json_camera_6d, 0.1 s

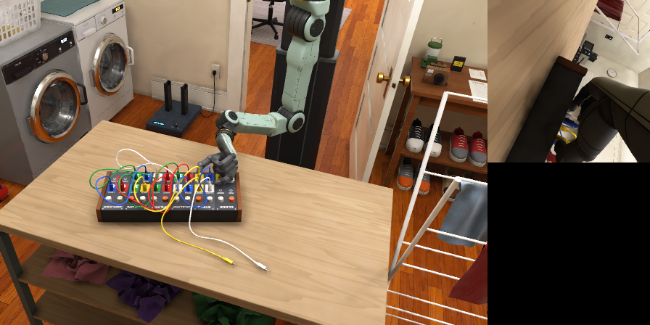R -117 48 1452, -65 59 -47, 75 40 -53, 42, tips 19 14 144, 20 98 145, 8 52 90, -14 48 80. Base. Camera 993, 6 -79 -60
{"arm": {"position": [-0.117, 0.048, 1.452], "rotation": [0.126, 0.694, 0.708, 0.745, 0.405, -0.530], "gripper": 0.042, "thumb": [0.019, 0.014, 0.144], "index": [0.020, 0.098, 0.145], "middle": [0.008, 0.052, 0.090], "ring": [-0.014, 0.048, 0.080]}, "base": [0.000, 0.000, 0.000]}

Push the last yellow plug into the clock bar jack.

{"arm": {"position": [-0.117, 0.048, 1.452], "rotation": [0.126, 0.695, 0.708, 0.745, 0.405, -0.530], "gripper": 0.042, "thumb": [0.018, 0.014, 0.144], "index": [0.020, 0.099, 0.145], "middle": [0.008, 0.052, 0.089], "ring": [-0.014, 0.048, 0.079]}, "base": [0.000, 0.000, 0.000]}
